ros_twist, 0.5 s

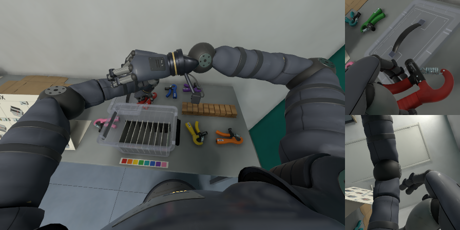R 430 45 394, 45 67 -60, -38 75 54, 75, tips 15 2 124, 24 92 126, 7 92 125, -10 40 66, -21 39 60. L 641 18 100, 2 -15 -99, -59 -80 11, 52, tips 14 -12 124, 24 -79 125, 7 -79 125, -9 -40 59, -21 -39 53. Base. Camera 122 -17 620, 57 -14 -81, -24 -97 0

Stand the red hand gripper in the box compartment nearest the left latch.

right_twist: {linear: {x: 0.012, y: 0.056, z: -0.073}, angular: {x: 0.20, y: -0.18, z: 0.05}}
right_gripper: {position: 0.075}
right_thumb: {thumb_x: 0.000, thumb_y: 0.000, thumb_z: 0.000}
right_index: {index_x: 0.000, index_y: 0.000, index_z: 0.000}
right_middle: {middle_x: 0.000, middle_y: 0.000, middle_z: 0.000}
right_ring: {ring_x: 0.000, ring_y: 0.000, ring_z: 0.000}
right_little: {little_x: 0.000, little_y: 0.000, little_z: 0.000}
left_twist: {linear: {x: -0.006, y: 0.048, z: 0.157}, angular: {x: -0.25, y: 0.33, z: -0.55}}
left_gripper: {position: 0.037}
left_thumb: {thumb_x: 0.000, thumb_y: 0.000, thumb_z: 0.000}
left_index: {index_x: 0.000, index_y: 0.000, index_z: 0.000}
left_middle: {middle_x: -0.001, middle_y: -0.002, middle_z: 0.002}
left_ring: {ring_x: -0.001, ring_y: -0.002, ring_z: -0.002}
left_little: {little_x: -0.001, little_y: -0.002, little_z: -0.002}
cmd_vel: {linear: {x: 0.000, y: 0.000}, angular: {z: 0.000}}
